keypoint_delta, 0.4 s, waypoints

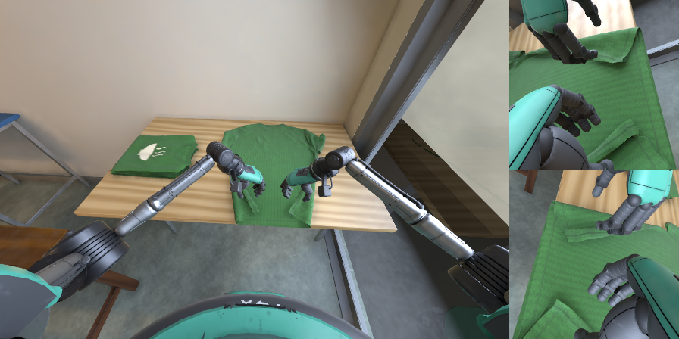R 149 514 337, 14 99 -6, -90 16 41, 44, tips 15 18 124, 21 76 125, 4 76 125, -13 76 121, -28 79 110. L -19 514 349, -15 99 -5, -93 -16 -34, 44, tips 15 -17 124, 21 -76 125, 4 -76 125, -13 -76 122, -28 -78 109. Base. Head 3 46. Camera 1411, 0 74 67, 100 0 0

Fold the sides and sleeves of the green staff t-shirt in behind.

R594423588468510495482497521t500500500i500500500m500500500r500500500l500500500 L386423596526508489522497520t500500500i500500500m500500500r500500500l500500500 B500500500
